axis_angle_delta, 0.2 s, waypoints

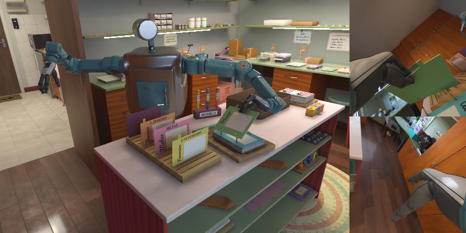R 432 -477 1049, 0 0 -100, 100 0 0, 96, tips 15 -12 123, 21 106 124, 4 106 125. L 481 514 974, 59 -68 -43, -28 32 -90, 0, tips 15 -38 125, 21 -50 125, 4 -53 124. Base. Camera 1562 395 1385, -91 -17 -38, -17 99 -3

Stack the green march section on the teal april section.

right position: 0.0 0.0 0.0
left position: -1.3 1.0 -2.6; rotation: 0.82 0.57 0.11 3.0; thumb: 0.3 -1.4 -0.5; index: -0.1 0.4 -0.2; middle: 0.0 0.2 -0.1
base: 0.0 0.0 0.0
